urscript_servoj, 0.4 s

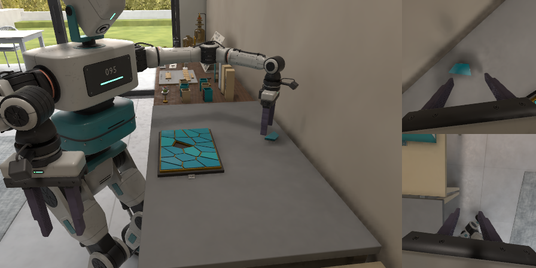R joints 111 80 -100 108 -83 100 -92, 390 -421 141, 0 0 -100, -86 -50 0, 55. L joints 91 47 -93 60 92 -89 15, 569 410 58, -1 -1 -100, 6 -100 1, 95. Torso joints 298. Base. Camera 838 -666 568, -42 79 -45, 88 47 0
servoj([1.9460, 1.3937, -1.7377, 1.8825, -1.4471, 1.7430, -1.6053]) # right
rq_move(145) # right
servoj([1.5884, 0.8273, -1.6261, 1.0416, 1.6126, -1.5508, 0.2699]) # left
rq_move(67) # left
set_torso([0.298])
set_base([0.000, 0.000, 0.0000])

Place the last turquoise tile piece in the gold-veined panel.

servoj([1.9470, 1.3931, -1.7355, 1.8807, -1.4447, 1.7461, -1.6059]) # right
servoj([1.5524, 0.7269, -1.6289, 0.7596, 1.6124, -1.5106, 0.1555]) # left
set_torso([0.297])
set_base([0.000, 0.000, 0.0001])
